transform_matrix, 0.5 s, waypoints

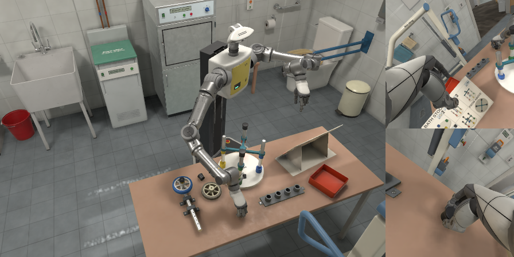R 599 -643 743, 5 -2 -100, 87 -48 5, 25, tips 15 29 134, 25 69 135, 7 72 135, -11 65 132. L 583 -80 1159, 5 -3 -100, -76 65 -5, 41, tips 12 -11 134, 16 -90 135, 7 -47 80, -11 -44 71. Base. Camera 1053 -1496 2207, -51 55 -66, 75 66 -3
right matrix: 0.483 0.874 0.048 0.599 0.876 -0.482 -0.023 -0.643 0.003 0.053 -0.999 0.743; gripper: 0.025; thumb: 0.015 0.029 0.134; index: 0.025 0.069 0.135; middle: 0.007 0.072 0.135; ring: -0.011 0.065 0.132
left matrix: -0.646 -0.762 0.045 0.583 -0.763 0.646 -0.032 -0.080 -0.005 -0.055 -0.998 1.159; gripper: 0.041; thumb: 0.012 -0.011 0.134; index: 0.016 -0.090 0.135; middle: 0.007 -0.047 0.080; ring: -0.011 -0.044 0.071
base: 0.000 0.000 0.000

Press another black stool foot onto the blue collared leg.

right matrix: 0.475 0.878 0.047 0.599 0.880 -0.475 -0.021 -0.643 0.004 0.052 -0.999 0.783; gripper: 0.010; thumb: 0.018 0.061 0.122; index: 0.022 0.051 0.128; middle: 0.006 0.061 0.132
left matrix: -0.646 -0.762 0.045 0.583 -0.763 0.645 -0.032 -0.080 -0.005 -0.055 -0.998 1.159
